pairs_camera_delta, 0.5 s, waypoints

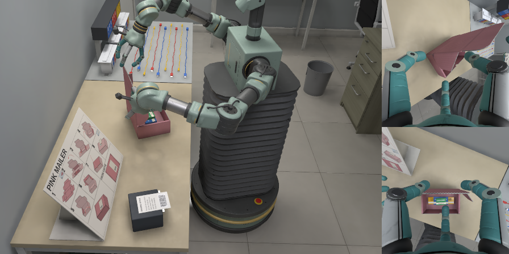R -286 -287 1545, -46 77 43, 10 -43 89, 70, tips 0 -43 147, 37 21 147, -37 22 146. L -219 -83 1448, -31 10 94, -32 -95 0, 85, tips 0 50 147, 44 -26 147, -44 -25 147. Base. Camera 1105, 3 -77 -64

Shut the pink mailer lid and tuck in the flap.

R: position x=+9 y=+21 z=-19 rotation rx=-0.2 ry=-0.1 rz=+0.2 grip=-1 thumb thumb_x=+0 thumb_y=+0 thumb_z=+0 index index_x=+0 index_y=+0 index_z=+0 middle middle_x=+0 middle_y=+0 middle_z=+0 | L: position x=-2 y=+13 z=+4 rotation rx=-0.5 ry=+2.9 rz=+6.4 grip=+1 thumb thumb_x=+0 thumb_y=+0 thumb_z=+0 index index_x=+0 index_y=+0 index_z=+0 middle middle_x=+0 middle_y=+0 middle_z=+0 | base forward=+0 left=+0 turn_left=+0.0
